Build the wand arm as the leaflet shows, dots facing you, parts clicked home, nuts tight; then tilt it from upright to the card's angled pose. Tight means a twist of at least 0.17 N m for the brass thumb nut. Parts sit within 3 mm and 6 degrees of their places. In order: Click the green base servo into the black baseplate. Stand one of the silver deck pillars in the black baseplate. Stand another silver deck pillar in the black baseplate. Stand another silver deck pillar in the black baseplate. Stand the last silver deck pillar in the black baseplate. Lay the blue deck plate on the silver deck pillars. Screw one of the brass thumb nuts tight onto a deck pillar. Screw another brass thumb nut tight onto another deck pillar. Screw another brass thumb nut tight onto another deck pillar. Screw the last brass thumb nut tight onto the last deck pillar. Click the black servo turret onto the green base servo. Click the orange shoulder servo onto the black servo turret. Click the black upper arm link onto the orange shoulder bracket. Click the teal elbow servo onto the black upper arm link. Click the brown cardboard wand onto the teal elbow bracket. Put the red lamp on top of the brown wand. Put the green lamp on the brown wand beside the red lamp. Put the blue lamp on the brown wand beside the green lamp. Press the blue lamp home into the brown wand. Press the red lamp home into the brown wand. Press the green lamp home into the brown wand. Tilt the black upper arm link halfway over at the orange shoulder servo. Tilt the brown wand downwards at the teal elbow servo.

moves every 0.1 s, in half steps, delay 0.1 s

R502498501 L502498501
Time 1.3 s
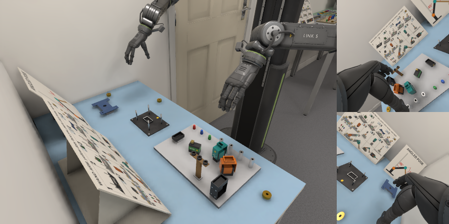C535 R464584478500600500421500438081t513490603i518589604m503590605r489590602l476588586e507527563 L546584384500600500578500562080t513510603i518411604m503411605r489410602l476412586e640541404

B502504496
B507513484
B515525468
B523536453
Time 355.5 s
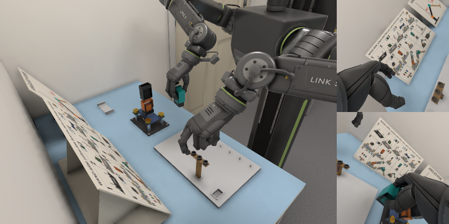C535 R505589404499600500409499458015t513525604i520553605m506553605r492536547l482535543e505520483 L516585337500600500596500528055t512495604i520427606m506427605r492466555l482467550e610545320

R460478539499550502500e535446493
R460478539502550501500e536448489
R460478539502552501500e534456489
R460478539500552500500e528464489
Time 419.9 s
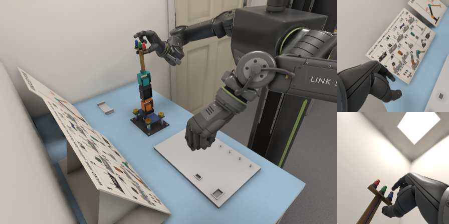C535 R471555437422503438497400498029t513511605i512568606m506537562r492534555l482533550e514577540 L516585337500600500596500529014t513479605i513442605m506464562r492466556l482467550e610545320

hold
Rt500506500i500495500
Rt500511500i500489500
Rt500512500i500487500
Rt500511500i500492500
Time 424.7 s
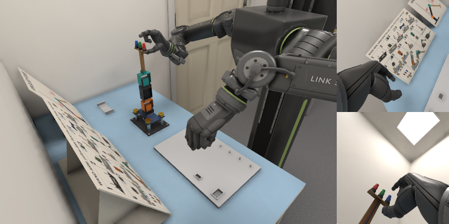C535 R476555437422503438497400498029t513511604i513568605m505537562r492534555l482533549e515578541 L516585337500600500596500529014t513479605i513442605m506464562r492466556l482467550e610545320

R505498460
R489498478
R490498491500498500500
R493498496
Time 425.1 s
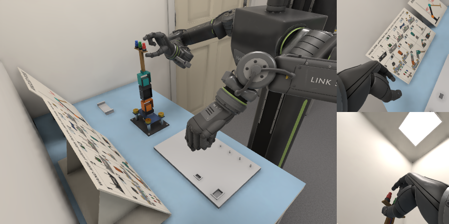C535 R479555428422503438497400498029t513511604i513568605m505537562r492534555l482533550e511580532 L516585337500600500596500529014t513479605i513442605m506464562r492466556l482467550e610545320

hold
hold
hold
hold
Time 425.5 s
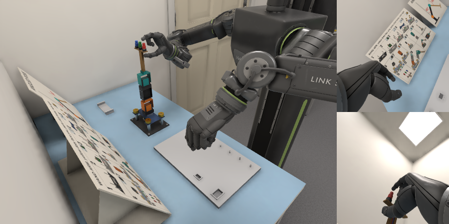C535 R478554428422504437497400498029t513511604i513568605m505537562r492534555l482533550e510580532 L516585337500600500596500529014t513479605i513442605m506464562r492466556l482467550e610545320

Rt500506500i500494500
Rt500512500i500489500
Rt500512500i500488500
Rt500511500i500489500
Rt500499500i500498500
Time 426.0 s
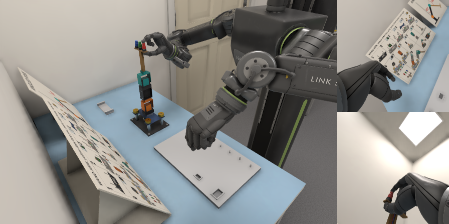C535 R478554428422504437497400498016t512519605i513559606m505536562r492534555l482533550e510580532 L516585337500600500596500529014t513479605i513442605m506464562r492466556l482467550e610545320

Rt501510497i502488496m500500499r500500499l500500499
Rt503526490i505473488m500500497r500500497l500500498
Rt505540480i507462478l501500498
Rt505541478i508461477m500500497l501500498
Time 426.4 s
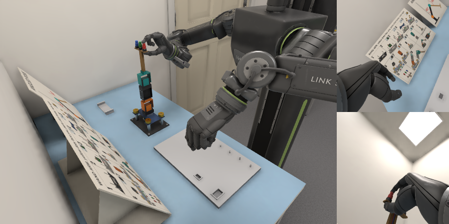C535 R478554428422504437497400498014t513520604i512557605m505537560r492534553l482533549e510580532 L516585337500600500596500529014t513479605i513442605m506464562r492466556l482467550e610545320

Rt506542477i509461476m500500497r500500498l501501498
Ri508460476r500500498l500500498
Rm500500497r500500498l500500498
Rr500500498l500500498
